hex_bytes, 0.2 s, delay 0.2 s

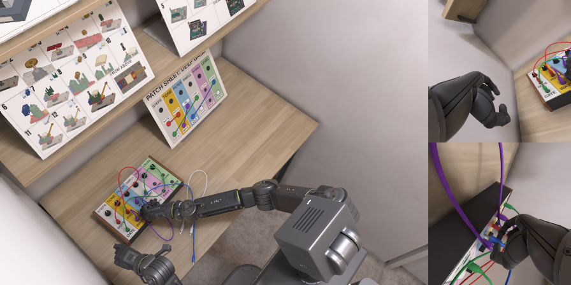R -204 1297 472, -66 32 67, -71 3 -71, 2, tips 16 28 91, 18 47 91, 6 38 52, -9 36 46, -18 35 42. L -230 1181 256, -30 94 15, 84 34 -41, 12, tips 14 -22 90, 14 -57 92, 5 -37 62, -8 -34 55, -18 -33 50. Base. Camera 2187, 5 86 51, 100 -6 0

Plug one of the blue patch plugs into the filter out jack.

80B803804800800800FFF8038347DF8027D77D980080080E800800800800800800800800800800800800D9E800800800800800800800800800800800800800800800800800800
